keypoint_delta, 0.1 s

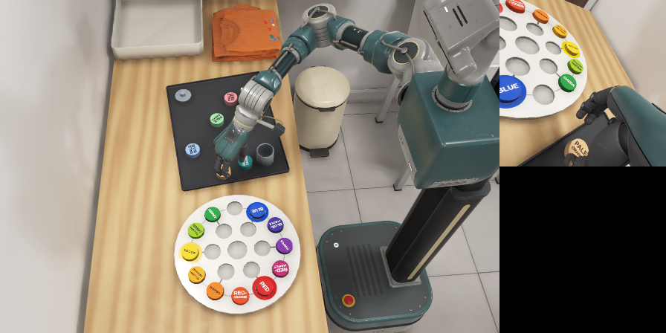R -55 1144 733, -1 100 0, -70 0 -71, 49, tips 15 15 124, 24 79 125, 6 79 125, -10 40 66, -21 39 60. Base. Camera 1232, -1 84 54, 100 1 0

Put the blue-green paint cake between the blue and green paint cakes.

R517507533494500511506500489t500500500i500500500m500500500r500500500l501500500
